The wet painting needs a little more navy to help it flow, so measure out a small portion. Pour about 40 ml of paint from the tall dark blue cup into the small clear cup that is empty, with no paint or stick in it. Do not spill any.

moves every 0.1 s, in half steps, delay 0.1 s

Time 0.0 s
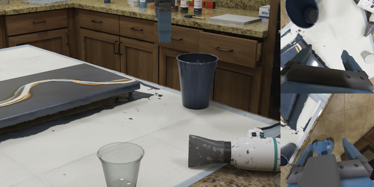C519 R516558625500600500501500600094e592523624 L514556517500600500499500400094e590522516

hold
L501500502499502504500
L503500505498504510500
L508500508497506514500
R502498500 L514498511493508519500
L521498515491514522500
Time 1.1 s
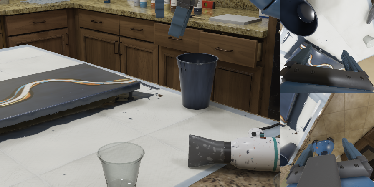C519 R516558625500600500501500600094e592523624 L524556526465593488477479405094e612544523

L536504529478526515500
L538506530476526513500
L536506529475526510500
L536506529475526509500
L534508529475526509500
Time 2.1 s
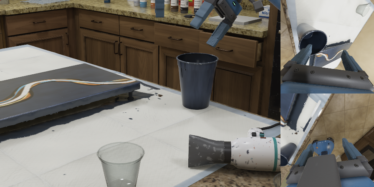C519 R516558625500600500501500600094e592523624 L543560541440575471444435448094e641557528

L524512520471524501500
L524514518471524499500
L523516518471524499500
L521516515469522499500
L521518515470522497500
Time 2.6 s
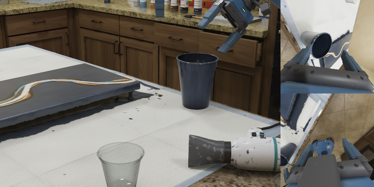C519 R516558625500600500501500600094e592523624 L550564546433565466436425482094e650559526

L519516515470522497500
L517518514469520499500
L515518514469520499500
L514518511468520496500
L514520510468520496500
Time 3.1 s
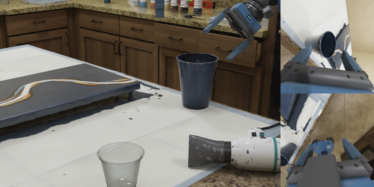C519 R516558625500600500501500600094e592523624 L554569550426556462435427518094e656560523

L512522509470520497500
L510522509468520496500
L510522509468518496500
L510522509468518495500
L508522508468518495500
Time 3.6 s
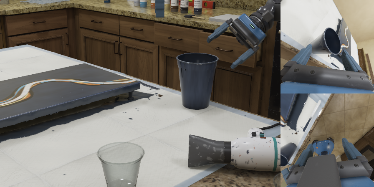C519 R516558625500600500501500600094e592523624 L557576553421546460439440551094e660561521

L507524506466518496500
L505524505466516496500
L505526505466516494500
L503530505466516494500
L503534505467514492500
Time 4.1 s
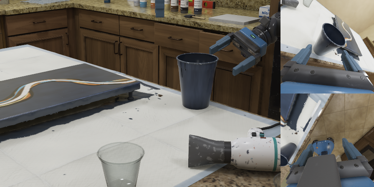C519 R516558625500600500501500600094e592523624 L559583554416537459447464577094e662561519

L501540502467514492500
L500544502467512490500
L498546500472510489500
L496546499476508490500
L497540497481504491500
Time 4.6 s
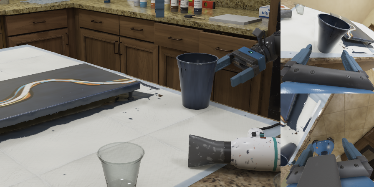C519 R516558625500600500501500600094e592523624 L558596554415532458454493588094e661561521

L497530497489502493500
L499516498495500495500
L500506498
hold
L500500500500500500500
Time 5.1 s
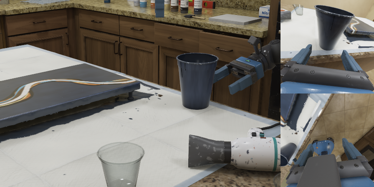C519 R516558625500600500501500600094e592523624 L558600554416533457454500589094e659561522

hold
L493504496
L480514489
L465520481
L454524477
L450522476
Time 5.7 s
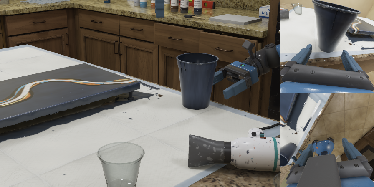C519 R516558625500600500501500600094e592523624 L551604550416533456454500589094e656560524

L454516477
L461508481
L469504484
L473500485
L475500486
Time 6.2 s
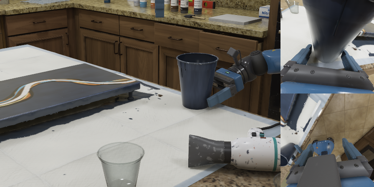C519 R516558625500600500501500600094e592523624 L540607545416533457454500589094e650559527

L476500488
L478498489
L485500492
L495500495
hold
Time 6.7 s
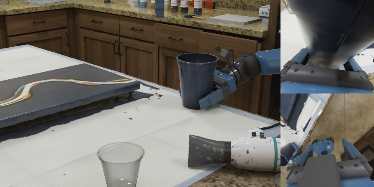C519 R516558625500600500501500600094e592523624 L535607542416533457454500589094e647558527

L502498500500500500497
hold
hold
hold
hold
L500500500500500500497
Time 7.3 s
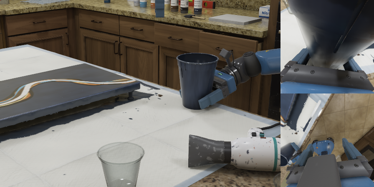C519 R516558625500600500501500600094e592523624 L535607542416533457454500589092e647559527

hold
L500500500500500500497
L500500500500500500497
L500500500500500500497
L500500500500500500497
L500500500500500500497
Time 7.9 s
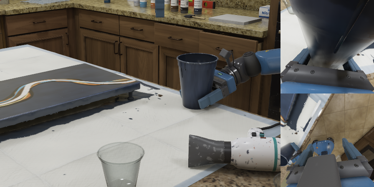C519 R516558625500600500501500600094e592523624 L535607542416533456454500589088e647558527

L500500500500500500497
L500500500500500500497
L500500500500500500497
hold
L500500500500500500497
hold
L500490500
L499476498500500500497
L489460485
L480452471
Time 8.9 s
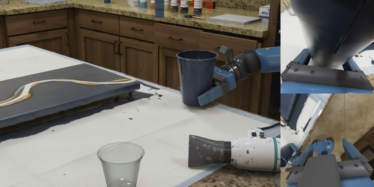C519 R516558625500600500501500600094e592523624 L534602541416533457454500589087e648559526

L468452453
L456458436500496500497
L446468423
L443478419500496502500
L444486417502494500500
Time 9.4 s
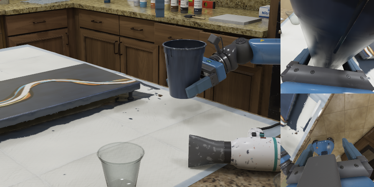C519 R516558625500600500501500600094e592523624 L521593523417533454452500588087e644558523

L442492416506496501500
L444496417512496501500
L446500417521496499500
L446500423529496501500
L451502429533496502500
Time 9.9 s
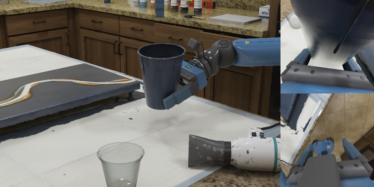C519 R516558625500600500501500600094e592523624 L505592500419540457448487584087e631554519

L456506434533498502500
L458506436533498502500
L459504439533498502500
L461504441533500502500
L465506447533500502500
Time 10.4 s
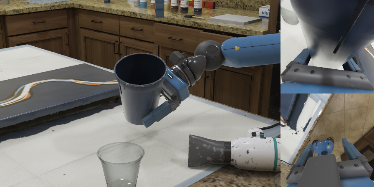C519 R516558625500600500501500600094e592523624 L492594482419550470447461575087e618548510

L469504449534500502500
L472504454535500500500
L477506460533500500500
L483506467531500501500
L488504474526500502500
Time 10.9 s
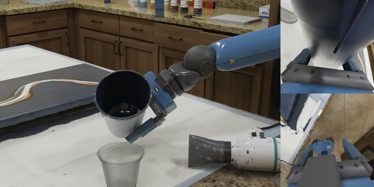C519 R516558625500600500501500600094e592523624 L485596470419557487447439559087e605537499

L492504482520500503500
L497504487514500501500
L502502492508500500500
hold
hold
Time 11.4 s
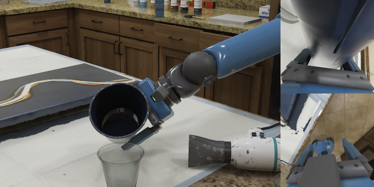C519 R516558625500600500501500600094e592523624 L484597466418557493448432551087e601531494

hold
hold
hold
L500494502506500501500
L501488502512500501500
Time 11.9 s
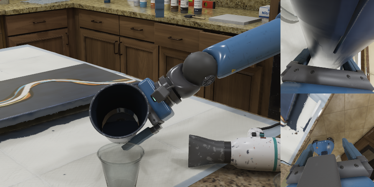C519 R516558625500600500501500600094e592523624 L484597467418557494448431550087e601531494

L501482502516500500500
L503480505520500501500
L501478502522500501500
L502478500524500502500
L500478500522500501500
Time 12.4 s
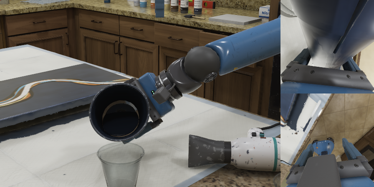C519 R516558625500600500501500600094e592523624 L484592467418557505448422535087e602531491

L502482500518500500500
L500482498516500502500
L500484498514500501500
L502486499512500501500
L502488499508500502500
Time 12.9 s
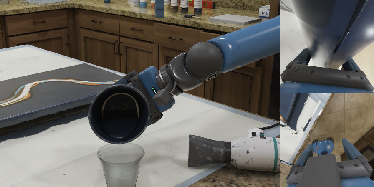C519 R516558625500600500501500600094e592523624 L484588467418555514449417523087e602530489

L500490500506500501500
L500492500506500499500
hold
hold
hold
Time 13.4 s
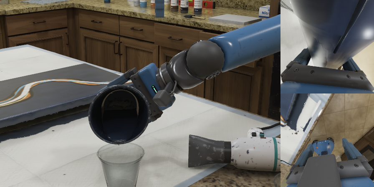C519 R516558625500600500501500600094e592523624 L484586467418554516449416519087e602529488

hold
hold
hold
hold
hold
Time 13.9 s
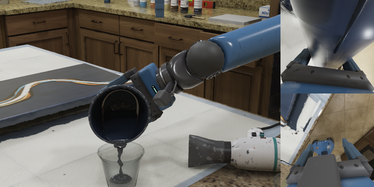C519 R516558625500600500501500600094e592523624 L484586467418554516449416519087e602529488

hold
hold
hold
hold
hold
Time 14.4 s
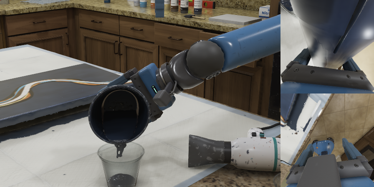C519 R516558625500600500501500600094e592523624 L484586467418554516449416519087e602529488

hold
hold
hold
L502494500504500501500
L502490499506500501500
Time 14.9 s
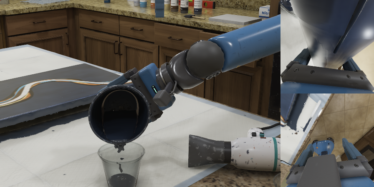C519 R516558625500600500501500600094e592523624 L484586467417554517449416518087e602529488

L500492498504500501500
hold
hold
hold
hold
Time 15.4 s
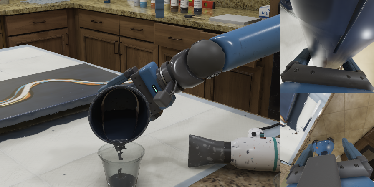C519 R516558625500600500501500600094e592523624 L484585467417553518449415516087e602529487

L502498500
L502502500496500499500
L502508500490500500500
L501516502484500500500
L501524504476500498500
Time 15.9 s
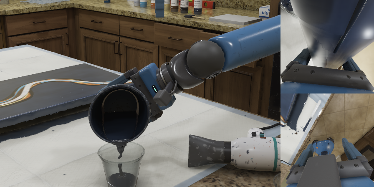C519 R516558625500600500501500600094e592523624 L484587467417554514449417522087e602530488

L501526504471500499500
L499526504469500499500
L500524500469500499500
L500522498472500497500
L501518496478500499500
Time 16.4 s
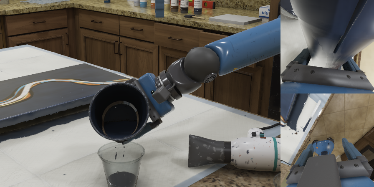C519 R516558625500600500501500600094e592523624 L484595467418558499448427544087e602532493

L499512496484500500500
L500508498488500499500
L500504500
L500500500498500500500
hold
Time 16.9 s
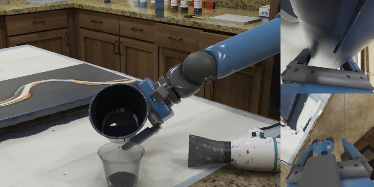C519 R516558625500600500501500600094e592523624 L484597467419558493448432551087e601531494

hold
hold
hold
L502496507494500501500
L507492514485500501500
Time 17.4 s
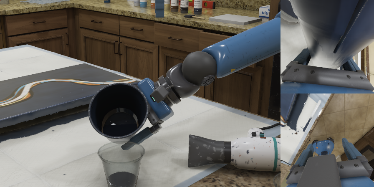C519 R516558625500600500501500600094e592523624 L483597467419558493448432552087e601531494

L511492523478500499500
L513490530472500497500
L520488536469500499500
L525490541467500500500
L530492546467500500500
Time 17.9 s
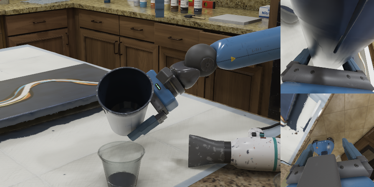C519 R516558625500600500501500600094e592523624 L488595476419554478447449568087e612543505

L533490551467500498500
L536492554467500498500
L539492559465500500500
L543492562465502500500
L544492564467502498500
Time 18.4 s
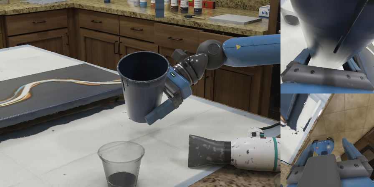C519 R516558625500600500501500600094e592523624 L499593492419545462447474581087e625552515

L548492567467502498500
L551494570467504500500
L554496575471504499500
L555498579477504501500
L558500584485504501500
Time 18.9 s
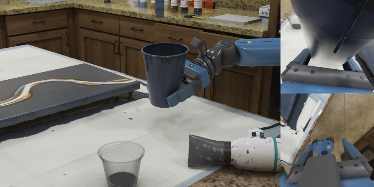C519 R516558625500600500501500600094e592523624 L513592512418534454450497587087e638557522

L560506584494504501500
L558512584498504500500
L557520581500504500500
L552528574500504500500
L546538566
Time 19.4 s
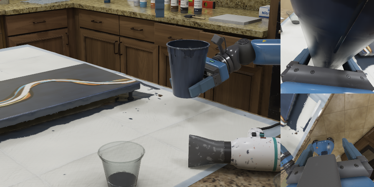C519 R516558625500600500501500600094e592523624 L530596535416532456453500588087e648559525

L532542549500502500500
L520542529
L509538514
L503528505
L502514500
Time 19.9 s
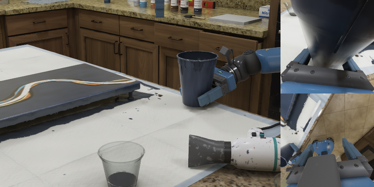C519 R516558625500600500501500600094e592523624 L535607542416532456454500589087e647558527

hold
hold
hold
L499486498
L496468493
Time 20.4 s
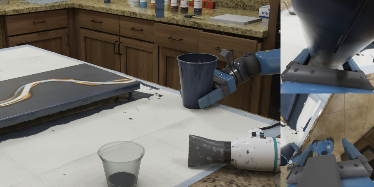C519 R516558625500600500501500600094e592523624 L535606542416532456454500589087e647559527

L486456480
L477452466
L464454446500498500500
L451462431500496500500
L443472421500496500500
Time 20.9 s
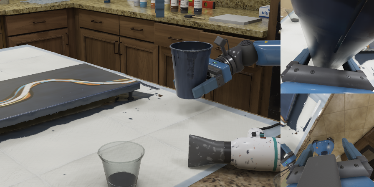C519 R516558625500600500501500600094e592523624 L526594530417533455453500588087e646559524

L441482418500496500500
L444490417504494501500
L444492417510494500500
L443496419516496500497
L445500421524498502500
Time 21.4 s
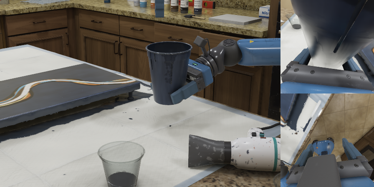C519 R516558625500600500501500600094e592523624 L510591507419536454449494586087e635556521

L449504428531498501500
L454506434533496500500
L458506436533496500500
L457504438533498502500
L461504441533500502500
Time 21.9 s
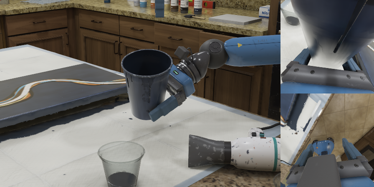C519 R516558625500600500501500600094e592523624 L496593488419548465447468579087e622550513

L464504444533500502500
L467506447533500502500
L470506452533500502500
L475506459533500502500
L478504464533500502500
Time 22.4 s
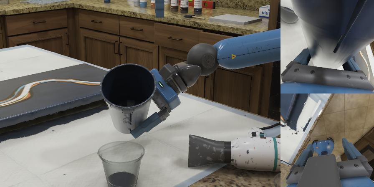C519 R516558625500600500501500600094e592523624 L487595474419555481447445565087e610541503

L485504470529500501500
L491504477524500502500
L495504485518500500500
L498504489512500501500
L499502494
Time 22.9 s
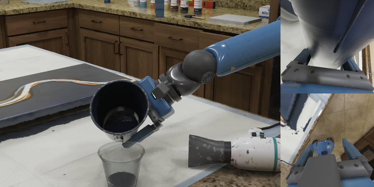C519 R516558625500600500501500600094e592523624 L484597468418557492448433553087e603534496

L500500498502500500500
hold
hold
L501494502506500499500
L501488504512500501500
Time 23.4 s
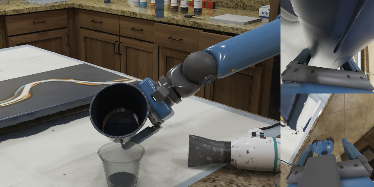C519 R516558625500600500501500600094e592523624 L484597468418558495448431550087e602532494

L503482503516500502500
L503478503522500501500
L501476502524500502500
L500476502524500502500
L500478500522500501500
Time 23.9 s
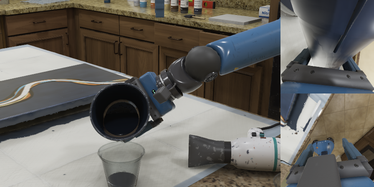C519 R516558625500600500501500600094e592523624 L484592468418557506449421534087e603533492

L500480498520500501500
L502482499518500500500
L502484499514500501500
L500486498510500500500
L500488498510500500500
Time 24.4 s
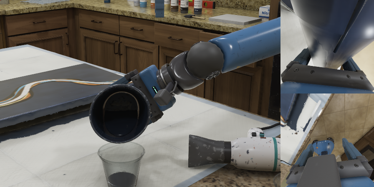C519 R516558625500600500501500600094e592523624 L484587468418555515449417522087e603531489

L500490500508500502500
L502492500504500501500
hold
hold
L500498500
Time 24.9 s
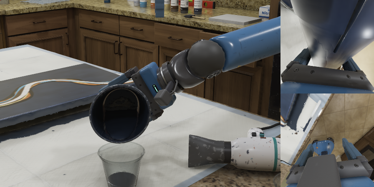C519 R516558625500600500501500600094e592523624 L484586468417554517449416518087e603531489

hold
hold
hold
hold
hold
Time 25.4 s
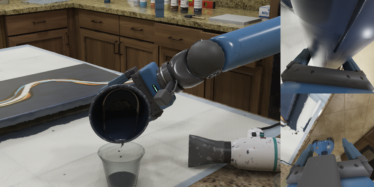C519 R516558625500600500501500600094e592523624 L484586468417554517449416518087e603531488

hold
hold
hold
hold
hold
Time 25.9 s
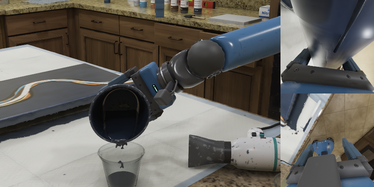C519 R516558625500600500501500600094e592523624 L484586468417554517449416518087e603531488

hold
hold
hold
hold
hold
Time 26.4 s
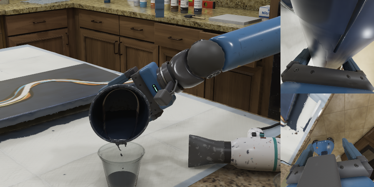C519 R516558625500600500501500600094e592523624 L484586468417554517449416518087e603531488

hold
hold
hold
hold
hold
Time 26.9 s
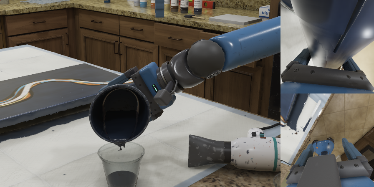C519 R516558625500600500501500600094e592523624 L484586468417554517449416518087e603531488

L502502500496500499500
L501510502490500500500
L501518502482500500500
L501522504476500498500
L501524502472500497500
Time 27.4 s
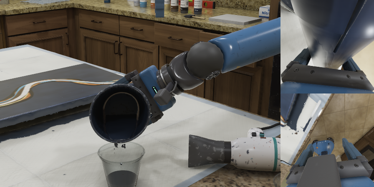C519 R516558625500600500501500600094e592523624 L484590468418556510449419529087e603532491

L501526502471500499500
L500524500471500499500
L499520496474500498500
L499514496480500499500
L500510498485500501500
